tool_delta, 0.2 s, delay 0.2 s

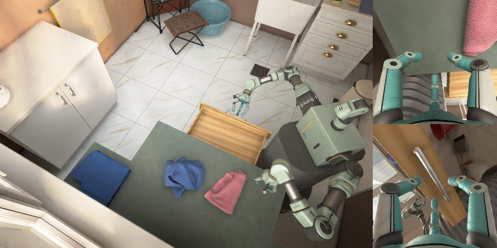R 387 1447 918, -44 36 -82, 85 46 -25, 61, tips 0 -38 147, 34 19 146, -33 19 146. L 440 1276 347, -1 100 0, -100 -1 5, 59, tips 0 37 147, 32 -18 147, -32 -19 146. Base. Camera 2183, 0 87 49, 100 0 0

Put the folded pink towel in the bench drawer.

R479484477490517500500t500500500i500500500m500500500 L500500500500500500501t500500500i500500500m501501500 B500500500
